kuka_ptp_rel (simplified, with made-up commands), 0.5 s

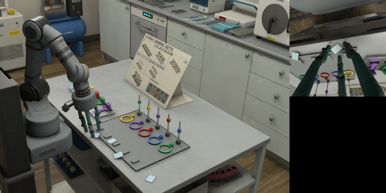R joints -78 134 3 139 4 38 -109, 266 -37 34, 17 -2 -99, -52 85 -10, 51. Torso joints 685. Base. Camera -405 -1285 951, 54 70 -47, 80 -60 2

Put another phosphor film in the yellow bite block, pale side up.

PTP_REL {A1 0.32, A2 1.32, A3 4.00, A4 -1.91, A5 2.73, A6 1.11, A7 -4.31}
